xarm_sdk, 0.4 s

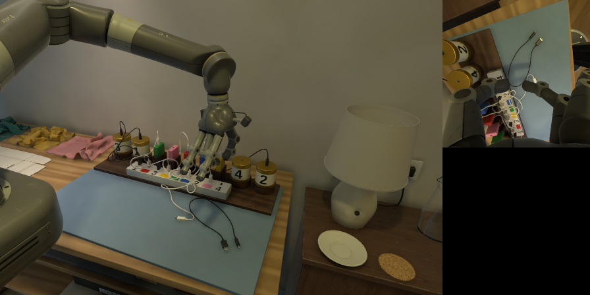R 603 -182 222, -4 -11 -99, -95 31 0, 22, tips 0 -24 158, 30 124 158, 0 21 160, -30 125 157. Base. Camera -74 -423 627, 84 30 -45, 36 -93 4
arm.set_servo_cartesian([603.1, -182.0, 222.4, 179.9, -6.5, -107.9])
arm.set_gripper_position(121)
arm.move_thumb(0.0, -23.7, 158.4)
arm.move_index(30.3, 123.7, 157.9)
arm.move_middle(0.0, 21.3, 160.4)
arm.move_ring(-30.3, 124.9, 156.9)
base.move(0.0, 0.0, 0.0)

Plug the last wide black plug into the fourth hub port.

arm.set_servo_cartesian([526.4, -217.2, 183.5, 173.8, -20.8, -125.1])
arm.move_thumb(0.0, -23.6, 158.5)
arm.move_index(30.3, 125.1, 157.0)
arm.move_middle(0.0, 21.7, 160.6)
arm.move_ring(-30.3, 124.8, 157.0)
